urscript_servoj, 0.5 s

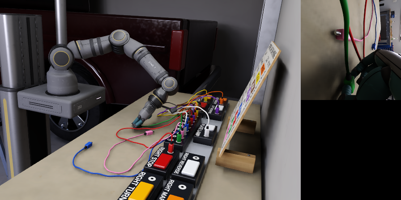R joints -37 68 -47 77 10 82 81, 438 -34 4, -54 6 -84, -11 -99 0, 4, tips 14 26 91, 15 49 92, 6 36 62. Torso joints 565. Base. Camera 821 -965 432, -32 90 -29, 94 35 6
servoj([-0.6425, 1.1945, -0.8135, 1.3467, 0.1659, 1.4320, 1.4063])
rq_move(241)
set_thumb([0.014, 0.026, 0.091])
set_index([0.015, 0.049, 0.092])
set_middle([0.006, 0.036, 0.062])
set_torso([0.565])
set_base([0.000, 0.000, 0.0000])

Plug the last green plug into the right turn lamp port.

servoj([-0.6422, 1.1945, -0.8135, 1.3467, 0.1666, 1.4320, 1.4052])
rq_move(255)
set_thumb([0.017, 0.046, 0.080])
set_index([0.018, 0.032, 0.079])
set_middle([0.006, 0.036, 0.056])
